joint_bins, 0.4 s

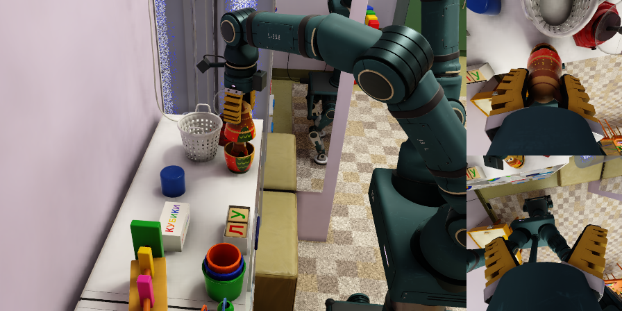R joints -23 4 13 73 -19 114 30, 369 -137 417, 0 0 -100, 0 -100 0, 87. L joints -22 37 15 79 -26 79 24, 539 -44 156, 0 1 -100, -34 -94 -1, 47. Torso joints 187. Camera 466 868 679, 8 -81 -58, -99 -10 1

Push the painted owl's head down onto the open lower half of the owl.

128 128 128 128 128 128 128 254 131 130 126 140 126 114 130 111 128
